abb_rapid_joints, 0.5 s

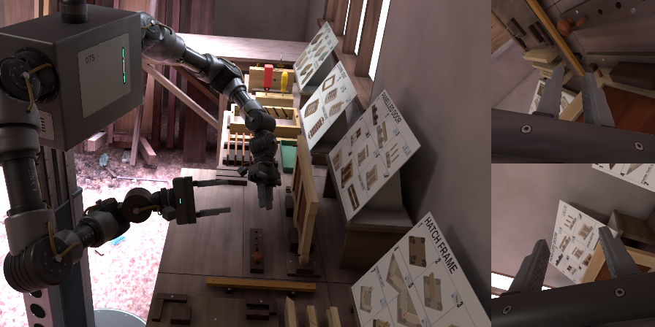R joints 35 33 -95 122 63 -22 -101, 501 -68 339, 87 48 10, 30 -36 -88, 56. L joints 38 53 -68 92 -27 8 86, 522 237 138, 35 -73 -59, 51 68 -53, 22. Torso joints 911. Base. Camera 878 -1045 1015, -28 83 -49, 93 36 7
T_ROB_R: MoveAbsJ [34.6,32.7,-94.6,122.2,62.8,-21.8,-101.0], vmax, fine, tool0;
T_ROB_R: g_MoveTo 56.5;
T_ROB_L: MoveAbsJ [38.3,53.1,-68.1,91.6,-27.4,8.4,86.0], vmax, fine, tool0;
T_ROB_L: g_MoveTo 21.7;
Set_torso [911.0];
Set_base [0.0,0.0,0.0];

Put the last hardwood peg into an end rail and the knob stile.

T_ROB_R: MoveAbsJ [34.6,32.8,-94.6,122.5,62.8,-21.9,-101.2], vmax, fine, tool0;
T_ROB_L: MoveAbsJ [61.0,32.9,-86.6,85.8,-56.3,-14.0,68.4], vmax, fine, tool0;
Set_torso [909.8];
Set_base [0.2,0.0,0.0];
